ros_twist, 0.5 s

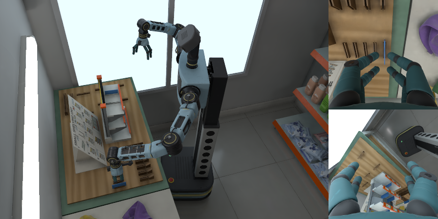R 357 -361 329, 7 12 -99, -86 50 0, 103, tips 18 -60 131, 19 59 131, -19 59 131, -19 -59 131. L 475 494 115, -1 -1 -100, -25 97 -1, 17, tips 18 16 131, 19 -16 131, -19 -16 131, -19 16 131. Base. Camera 267 1373 1611, -3 -68 -73, -100 2 2

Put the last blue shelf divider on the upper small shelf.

right_twist: {linear: {x: 0.000, y: 0.000, z: 0.000}, angular: {x: 0.00, y: 0.00, z: 0.00}}
right_gripper: {position: 0.103}
right_thumb: {thumb_x: 0.000, thumb_y: 0.000, thumb_z: 0.000}
right_index: {index_x: 0.000, index_y: 0.000, index_z: 0.000}
right_middle: {middle_x: 0.000, middle_y: 0.000, middle_z: 0.000}
right_ring: {ring_x: 0.000, ring_y: 0.000, ring_z: 0.000}
left_twist: {linear: {x: 0.002, y: 0.005, z: -0.020}, angular: {x: 0.00, y: 0.00, z: 0.00}}
left_gripper: {position: 0.017}
left_thumb: {thumb_x: 0.000, thumb_y: 0.000, thumb_z: 0.000}
left_index: {index_x: 0.000, index_y: 0.000, index_z: 0.000}
left_middle: {middle_x: 0.000, middle_y: 0.000, middle_z: 0.000}
left_ring: {ring_x: 0.000, ring_y: 0.000, ring_z: 0.000}
cmd_vel: {linear: {x: 0.000, y: 0.000}, angular: {z: 0.000}}
